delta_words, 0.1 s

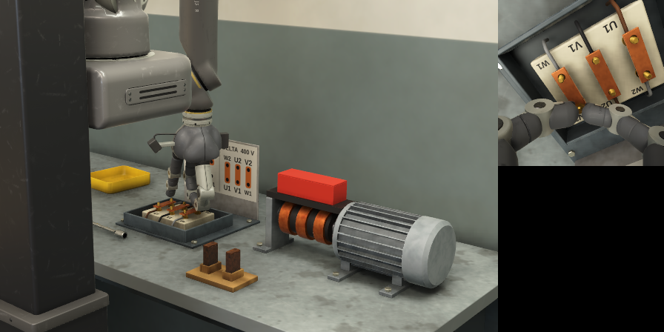R -102 522 1640, -1 100 3, -33 -3 94, 3, tips 0 -15 158, 30 108 170, 0 11 161, -30 106 170. Base. Camera 573, 0 26 97, 100 -1 0

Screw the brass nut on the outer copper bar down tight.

R right 1 near 1 ccw 9 open 5t500497500i500504497m500503500r500505497 B500500500
